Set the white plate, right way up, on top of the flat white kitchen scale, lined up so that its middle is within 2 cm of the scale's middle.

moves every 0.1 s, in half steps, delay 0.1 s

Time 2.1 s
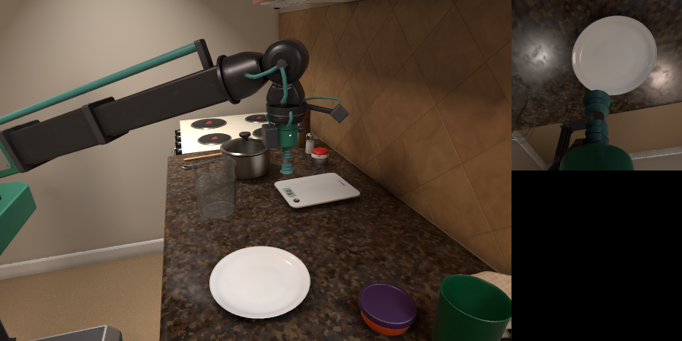C525 R508560388500600500521500402040e485519394

hold
R496508498
R490518493
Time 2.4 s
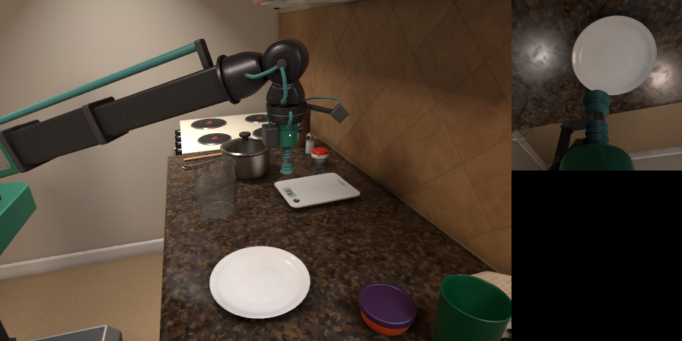C525 R508560388500600500521500402040e484519394

R478538485
R468560478
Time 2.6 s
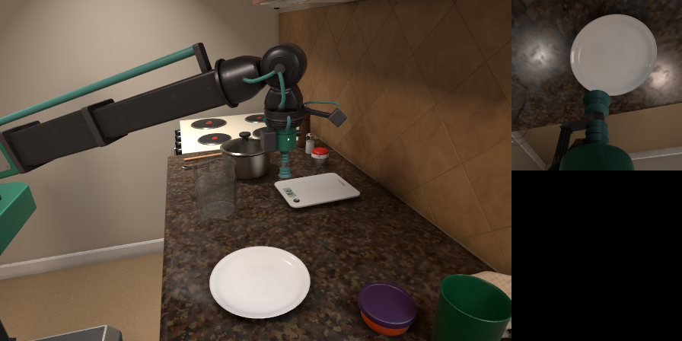C525 R506563387500600500521500402040e484520393

R461576474
R461582474
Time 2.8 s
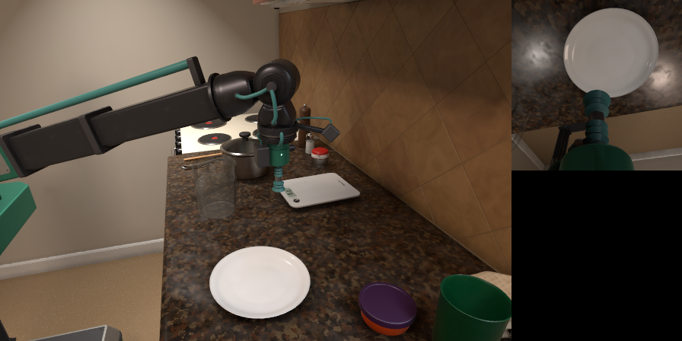C525 R503569384500600500521500402040e480526392

R463590475
R468592478
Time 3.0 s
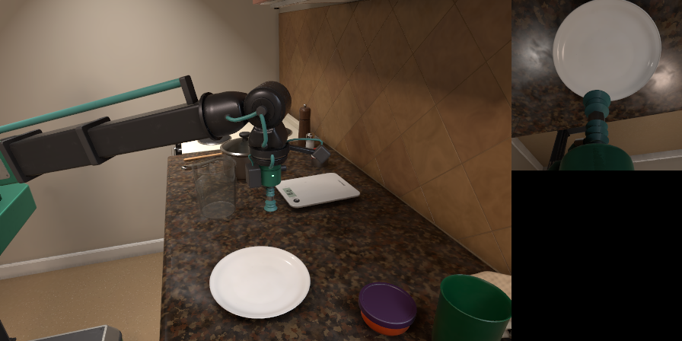C525 R498581381500600500521500402040e474538388

R474594481
R478592485
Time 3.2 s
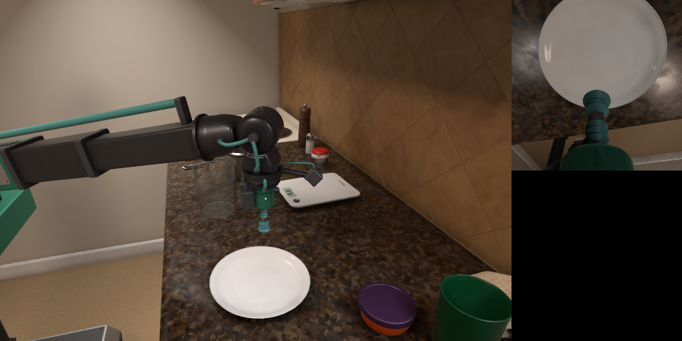C525 R496588380500600500521500402040e473542387

R485582490
R491570496
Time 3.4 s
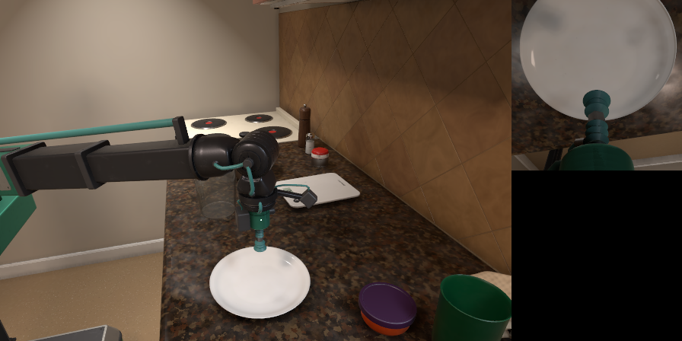C525 R493598378500600500521500402040e470551386

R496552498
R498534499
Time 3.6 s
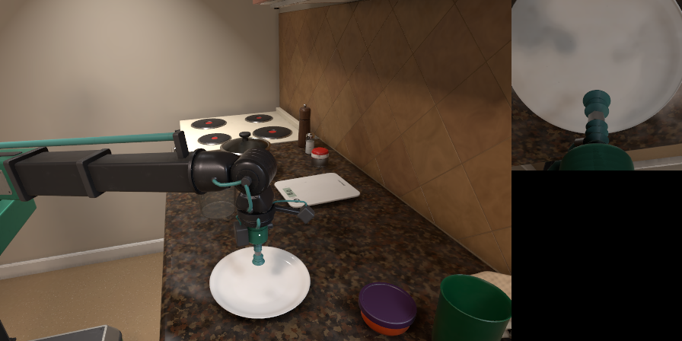C525 R493605378500600500521500402040e469560385

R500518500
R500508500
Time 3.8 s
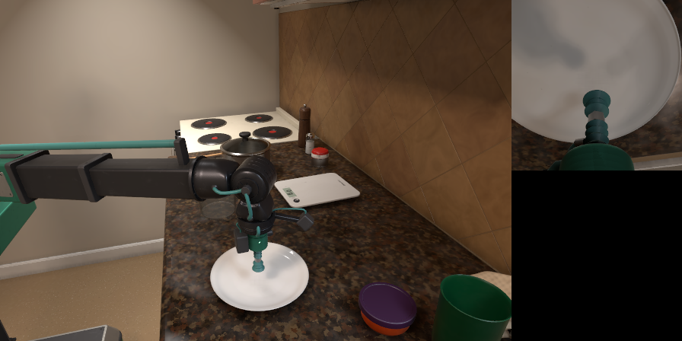C525 R493607378500600500521500402040e469561385

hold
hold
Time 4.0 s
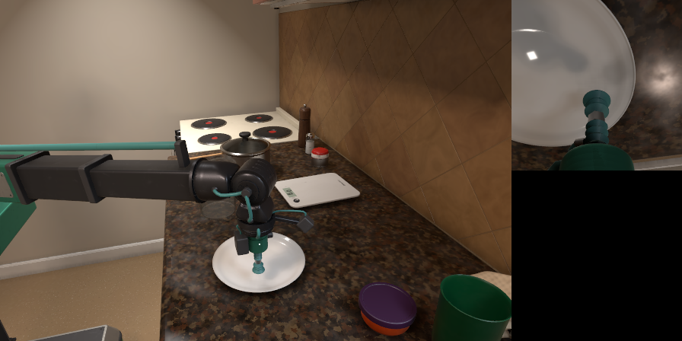C525 R493608378500600500521500402040e469562385

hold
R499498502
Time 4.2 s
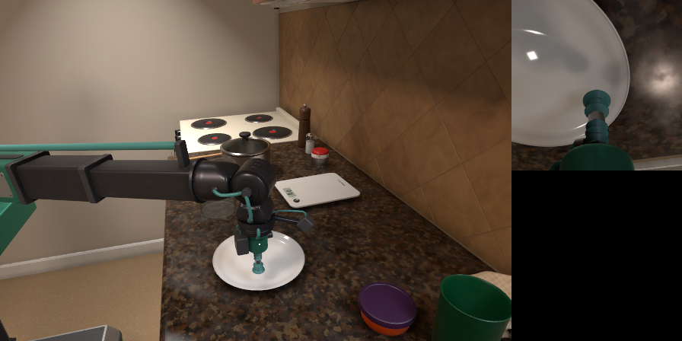C525 R493608378500600500521500402040e469562385

R500498513
R501500530
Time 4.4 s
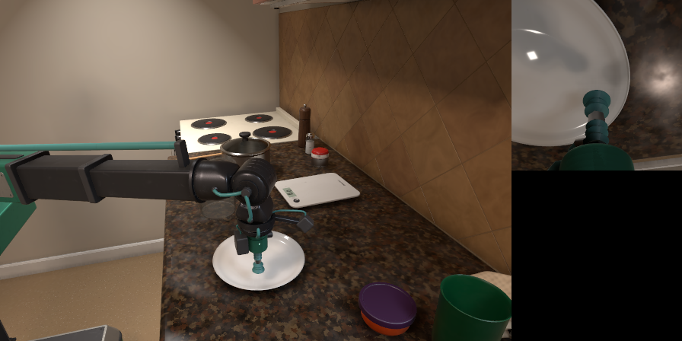C525 R493608378500600500521500402040e469562385

R502500550
R501502563
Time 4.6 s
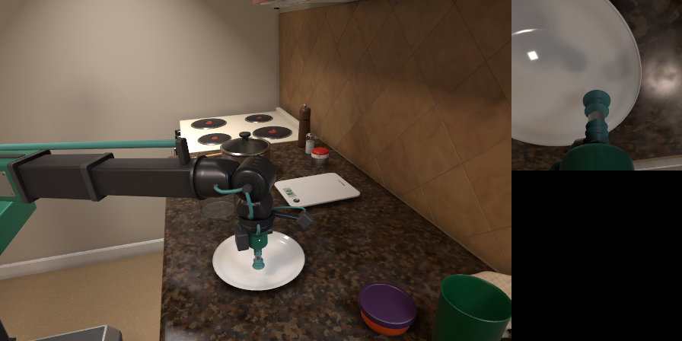C525 R493608382500600500521500402040e469562388

R501514563
R501530549
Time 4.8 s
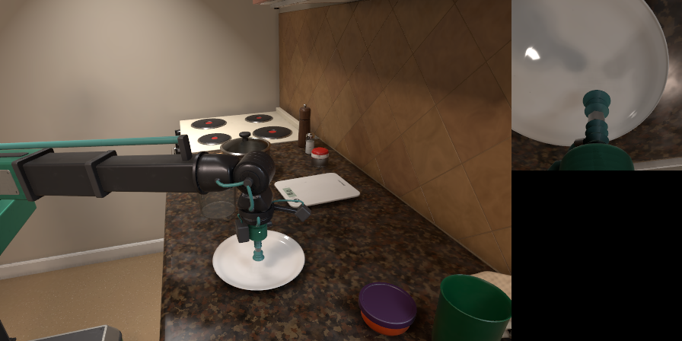C525 R493608389500600500521500402040e469562394

R500540527
R500540509
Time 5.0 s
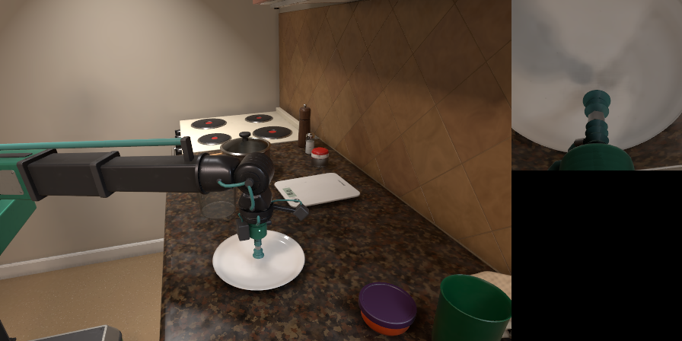C525 R493613393500600500521500402040e469566399

R500532500
R500520500
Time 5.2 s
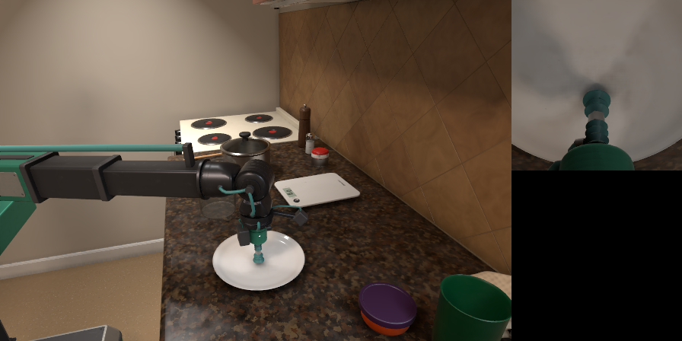C525 R493616394500600500521500402040e469568400

hold
hold
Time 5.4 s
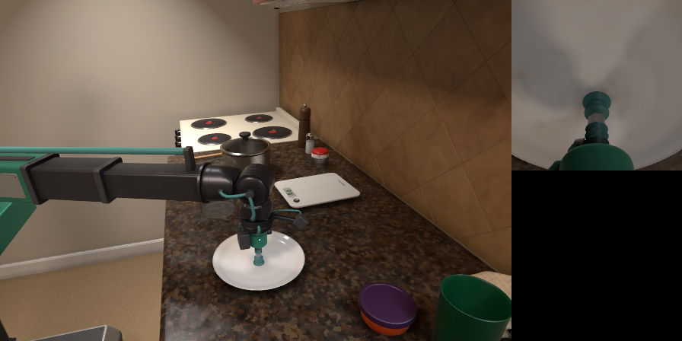C525 R493617393500600500521500402040e469570400

R500502500500500500460
hold
hold
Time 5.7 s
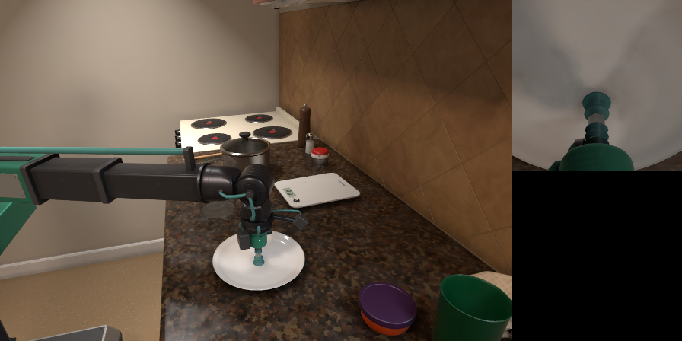C525 R493617393500600500521500402040e469570400

hold
hold
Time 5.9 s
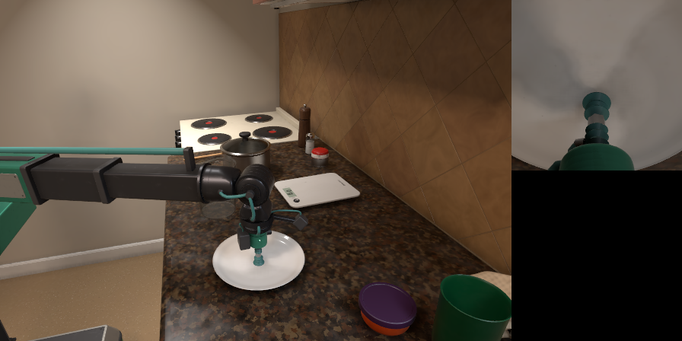C525 R493617393500600500521500402000e469570400

hold
hold
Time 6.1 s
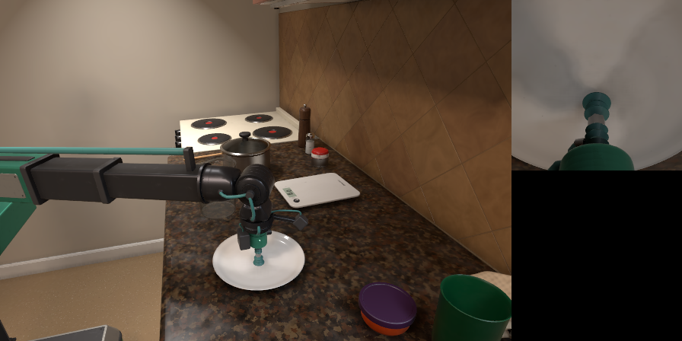C525 R493617393500600500521500402000e469570400

hold
R500496500
R500484500e500484500
